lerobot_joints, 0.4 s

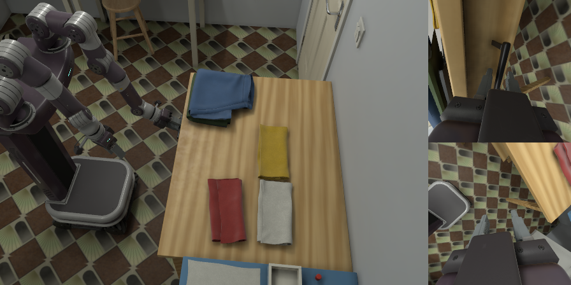R joints 2 -17 89 88 61 2 -125, 379 -194 959, 34 1 -94, 84 -46 29, 50. L joints -12 88 67 7 -163 38 83, 553 129 717, 82 2 -57, -57 -1 -82, 32. Torso joints 818. Base. Camera 843 -913 2140, -7 56 -83, 99 11 -1
{"right_j1.pos": 1.9, "right_j2.pos": -17.3, "right_j3.pos": 88.6, "right_j4.pos": 88.0, "right_j5.pos": 61.0, "right_j6.pos": 1.7, "right_j7.pos": -125.2, "right_grip.pos": 53, "left_j1.pos": -11.5, "left_j2.pos": 87.6, "left_j3.pos": 66.9, "left_j4.pos": 7.0, "left_j5.pos": -162.8, "left_j6.pos": 37.7, "left_j7.pos": 83.4, "left_grip.pos": 34, "t1.pos": 818.4, "forward.pos": 0.0, "left.pos": 0.0, "turn_left.pos": 0.0}

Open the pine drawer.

{"right_j1.pos": 1.9, "right_j2.pos": -17.3, "right_j3.pos": 88.6, "right_j4.pos": 88.0, "right_j5.pos": 61.0, "right_j6.pos": 1.7, "right_j7.pos": -125.2, "right_grip.pos": 53, "left_j1.pos": -11.6, "left_j2.pos": 87.5, "left_j3.pos": 66.9, "left_j4.pos": 7.1, "left_j5.pos": -162.7, "left_j6.pos": 37.6, "left_j7.pos": 83.3, "left_grip.pos": 0, "t1.pos": 818.4, "forward.pos": -0.1, "left.pos": 0.0, "turn_left.pos": 0.0}
